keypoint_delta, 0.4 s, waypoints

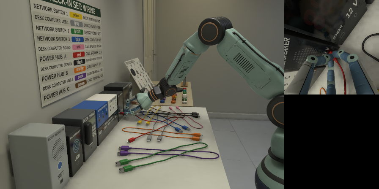R -86 344 1126, -83 53 14, 53 85 -10, 2, tips 0 -2 142, 12 3 146, -11 4 146. Base. Camera 381, 0 22 98, 100 1 0

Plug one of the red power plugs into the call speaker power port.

R499502500488481502512520498t500482502i511508500m489507501 B500500500
